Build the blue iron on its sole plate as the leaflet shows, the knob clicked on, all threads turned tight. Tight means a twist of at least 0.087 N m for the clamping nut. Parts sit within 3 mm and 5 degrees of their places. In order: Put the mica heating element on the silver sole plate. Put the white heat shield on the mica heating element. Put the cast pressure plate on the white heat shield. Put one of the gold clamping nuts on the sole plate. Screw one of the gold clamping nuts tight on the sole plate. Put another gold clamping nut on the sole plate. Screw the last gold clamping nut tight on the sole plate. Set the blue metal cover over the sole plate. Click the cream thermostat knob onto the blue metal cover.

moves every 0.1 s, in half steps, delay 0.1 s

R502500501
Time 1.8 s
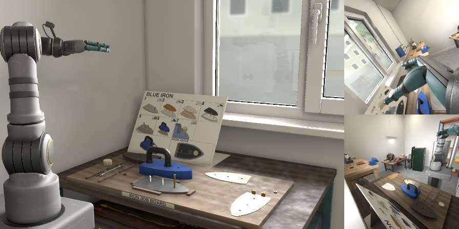C511 R436506573563517576577496436081t513490603i518589604m503590605e410502480

R504498502
R505494504501496498500
R508482508502490496500
R510470513503482493500
R509452519505474487500
R508438523505466483500
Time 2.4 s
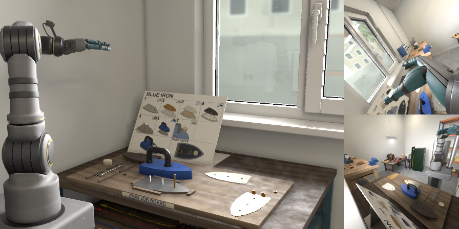C511 R437503575560514579580494441081t513490603i518589604m503590605e411501478

R505422524505458474500
R506410522501454466500e496498442
R516402520495454456500e491500440
R542400513486460446500e486502442
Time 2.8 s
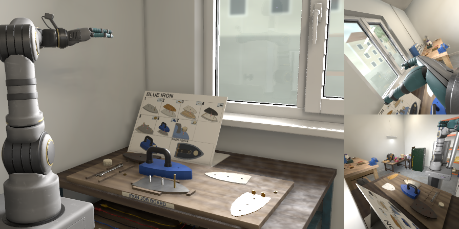C511 R437491579543506590589484458081t513490603i518589604m503590605e411501470

R583408505473472436500e482504449
R636422486459486428500e480506459
R684444460443500424500e478506469
R712468429426510423500e475506476
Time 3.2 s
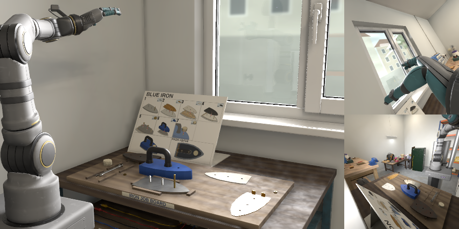C511 R449477580531507595584451476081t513490603i518589604m503590605e408502463

R720500402411514428500e472504484
R707534386398512437500e474504495
R681572381390506451500e479502509
R650602386387498465500e487500521
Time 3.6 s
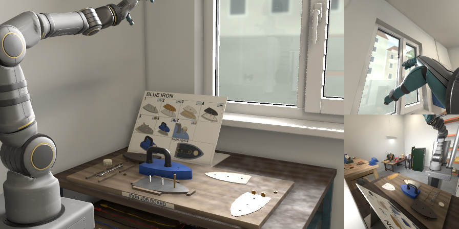C511 R481478566544534583558418503081t513490603i518589604m503590605e404502462

R621626388387488479500e498496530
R594640390392478489500e507494535
R570642386399470498500e517494537
R545636382408464507500e523496534
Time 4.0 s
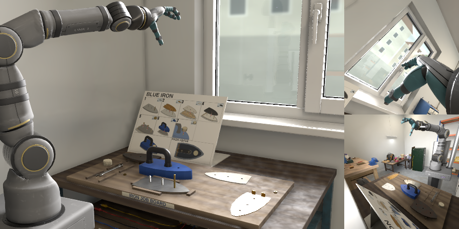C511 R500497548547569555545427552081t513490603i518589604m503590605e405502467

R526624376418462513500e529496530
R510610374430460516500e532498522
R498594377442460519500e532498518
R486576383452462521500e529498512
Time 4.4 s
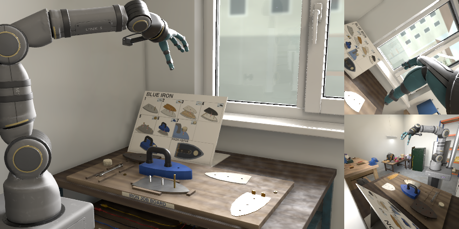C511 R504517529535589529534459584081t513490603i518589604m503590605e409501470

R479560396463464521500e529498508
R477546410470468520500e526500505
R477534425478474517500e521500502
R481524442486480513500
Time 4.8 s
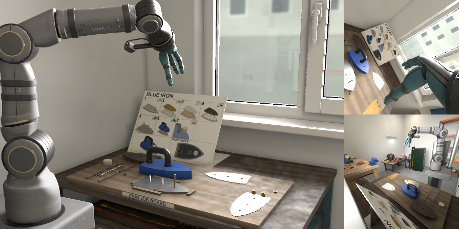C511 R501526512522596516520480596081t513490603i518589604m503590605e412501471

R486516461492486509500
R491508479495492507500
R498504490
hold
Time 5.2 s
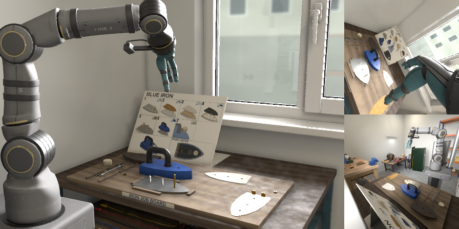C511 R498529506516598512514485598081t513490603i518589604m503590605e414501471

hold
hold
R501500503
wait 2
R502500505
hold
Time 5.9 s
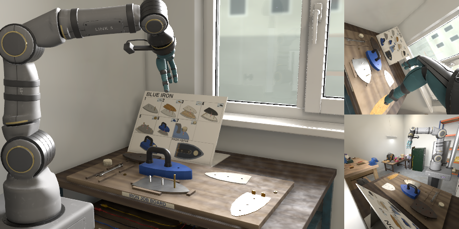C511 R498529506516598512514486598081t513490603i518589604m503590605e414501471

hold
hold
hold
B502498500
B508489500
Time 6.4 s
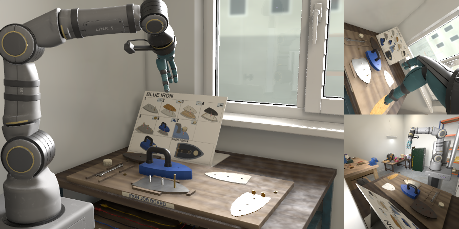C511 R498529506516598512514486598081t513490603i518589604m503590605e414501471

B517475500
B524465500
B526462500
B522469500
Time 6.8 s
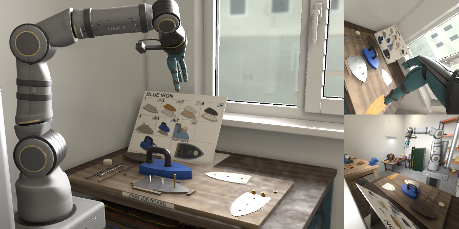C511 R511529509515598512514486598081t513490603i518589604m503590605e429501474

B513481500
hold
hold
hold
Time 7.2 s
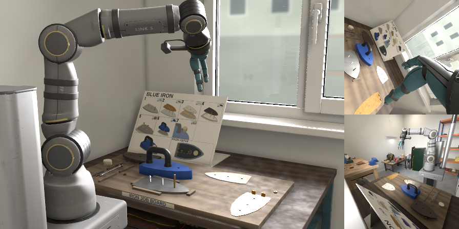C511 R520529510515598512514486598081t513490603i518589604m503590605e435501475

hold
hold
hold
hold
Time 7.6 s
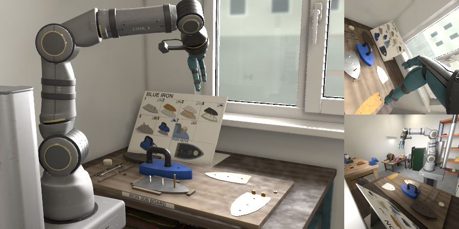C511 R519529510516598512514486598081t513490603i518589604m503590605e435501475

Rm500498500
Ri498500500m500484499
Ri496500500m500463488
Ri496500500m501454468
Ri497500500m502465463
Rm501485473
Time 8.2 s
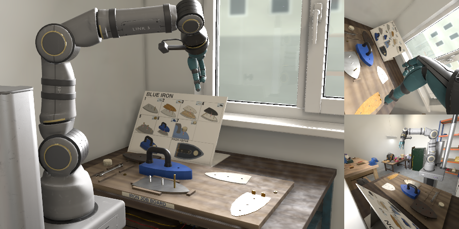C511 R519529510516598512514486598065t513490603i514589604m504545584e435501475

Rm501496489
Rm500499494
hold
R512502503501504503500t500504501i500496501m500500497
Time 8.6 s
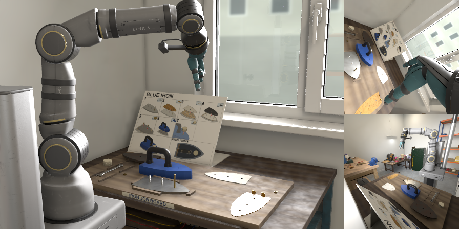C511 R519529510516598512514486598061t513489603i513589604m505537564e435501475

R531508504502512505500
R550522504506528511500t500505501i500495501
R565542506510546517500t500505501i500495501
R571564506516564524500t500510502i500490502m500500498
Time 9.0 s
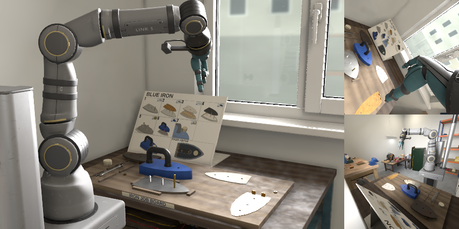C511 R523531510513598512522485596053t513494604i513583605m505537562e438501475

R572582504521576528500t500501500i499500500m501500500
R570598504524584530500i500502499m500500501
R565608501527588529500i500504499m500500501
R560616502528590527500
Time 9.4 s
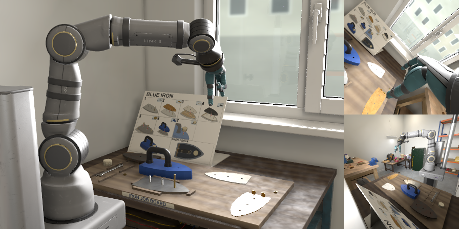C511 R534543511505598519559482579049t513497605i513581605m505537562e441501475

R556620502530590526500
R554626501532590522500
R551628502535590521500
R544622499532584516500
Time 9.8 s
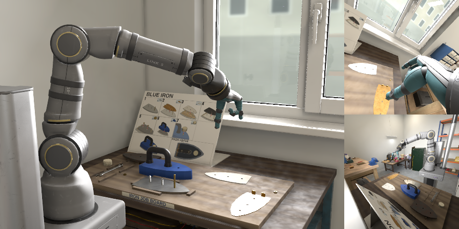C511 R542561512504594533589482541051t513496605i513582605m505537562e444502476

R535608500529574512500
R529596499524564510500
R524586499520556509500
R518574499518546508500
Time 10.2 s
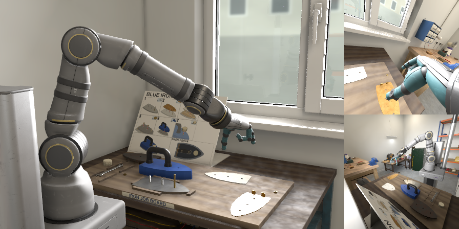C511 R549577513512588545599485502051t513496605i513582605m505537562e450503477

R513564499515538506500
R509556499513532505500
R511552500512530503500
R512548498512530503500
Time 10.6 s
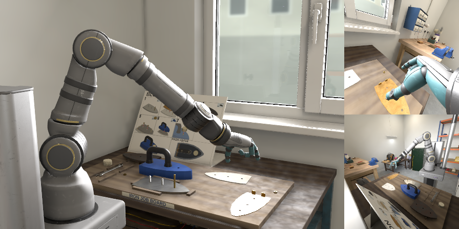C511 R551587513519585549598490481051t513496605i513582605m505537562e455505480

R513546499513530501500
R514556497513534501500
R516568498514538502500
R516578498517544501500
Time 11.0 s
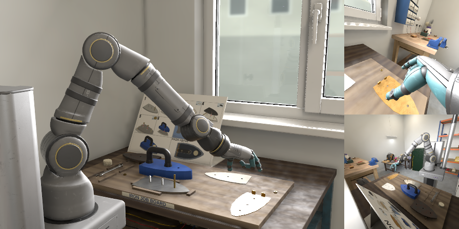C511 R553595513526582552593493465051t513496605i513582605m505537562e459508490

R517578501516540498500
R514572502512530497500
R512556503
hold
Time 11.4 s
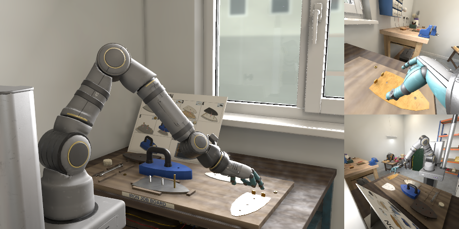C511 R555607513535578552585497447051t513496605i513582605m505537562e461518510

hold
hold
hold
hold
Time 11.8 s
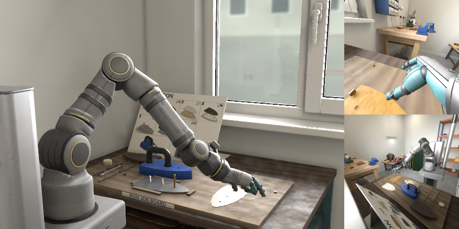C511 R556610513537577552584497445051t513496605i513582605m505537562e462521513

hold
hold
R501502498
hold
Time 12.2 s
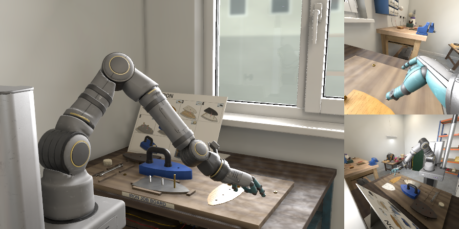C511 R556610513537577552584497445051t513496605i513582605m505537562e462521513

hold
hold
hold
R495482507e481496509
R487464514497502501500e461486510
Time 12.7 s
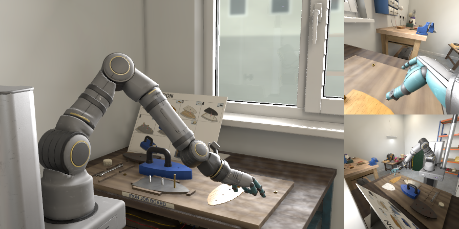C511 R556610513537577552584497445051t513496605i513582605m505537562e462521513

R467452538494502504500e431480519
R446452560491502507500e409480525
R429468581488500508500e398492535
R422488587487500510500e401504539
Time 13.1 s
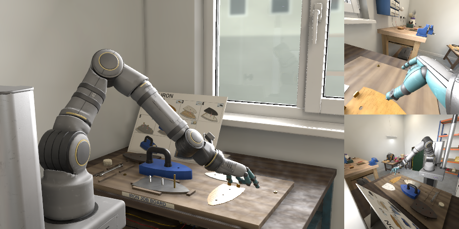C511 R549604520535580549583497445051t513496605i513582605m505537562e450518516

R433512576488500508500e422518541
R451526555
R471526533495500502500
hold
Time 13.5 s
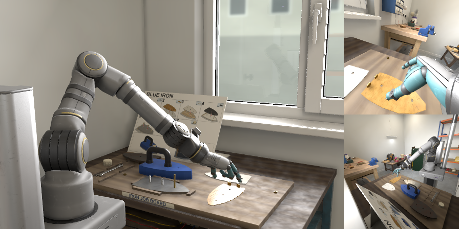C511 R540606529532583545583497445051t513496605i513582605m505537562e440522522

hold
hold
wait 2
R502502501
R503506499503500499500
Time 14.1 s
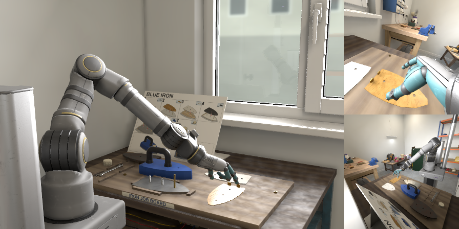C511 R539607530532584544584497445051t513496605i513582605m505537562e439522523

R503512499
R503514499504500500500
R503516499505500498500e498524521
R503516499505498498500e494528524
